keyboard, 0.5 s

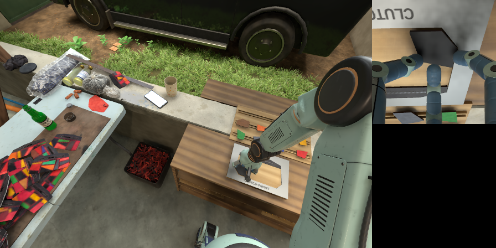R 281 766 251, 1 100 8, -63 -6 78, 28, tips 0 -25 146, 30 20 148, 5 -3 135. Base. Camera 808, 0 84 54, 100 0 0

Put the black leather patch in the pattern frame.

> a1 f2 x1 thumb 0 -8 2
